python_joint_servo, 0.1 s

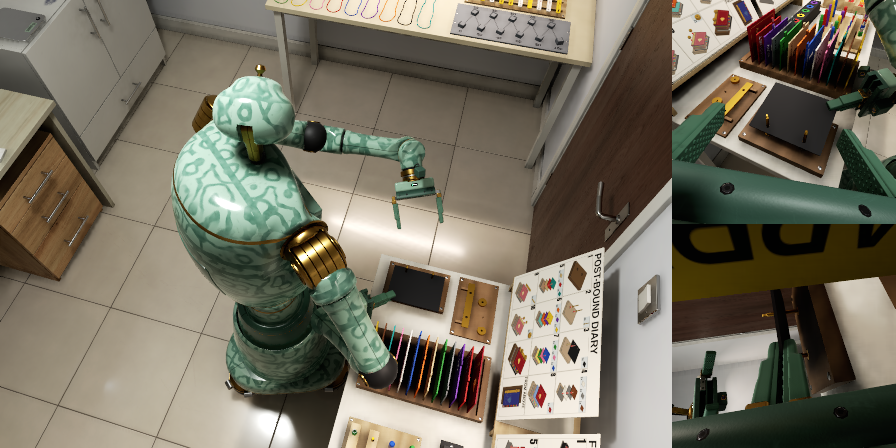R joints 11 49 -94 106 65 116 -12, 271 -263 61, 98 -14 -12, -13 -11 -98, 2. L joints 55 -3 -56 58 -106 85 -114, 433 -167 200, -38 -81 -45, -85 49 -18, 110. Torso joints 373. Base. Camera -187 -711 1521, 27 44 -86, 84 -55 -2
right.servo_j([0.184, 0.859, -1.648, 1.853, 1.128, 2.018, -0.203])
right.gripper.move(0.002)
left.servo_j([0.960, -0.057, -0.972, 1.008, -1.855, 1.488, -1.986])
left.gripper.move(0.110)
torso.move(0.373)
base.move(0.000, 0.000, 0.000)

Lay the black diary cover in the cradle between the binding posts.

right.servo_j([0.188, 0.855, -1.648, 1.853, 1.163, 2.002, -0.228])
right.gripper.move(0.000)
